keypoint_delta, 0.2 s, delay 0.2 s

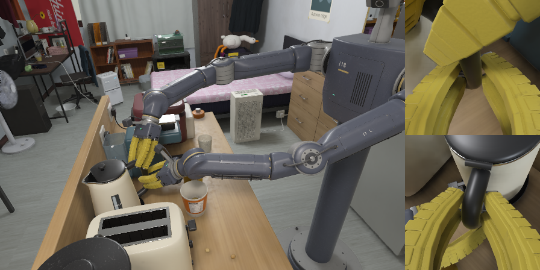R -254 543 705, -27 74 -61, -74 25 63, 21. L -241 616 722, -84 47 28, 31 -2 95, 18. Camera 723, -2 52 86, 100 5 0

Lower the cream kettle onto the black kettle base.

R500500500521493482481507515 L500502500509498528491498473
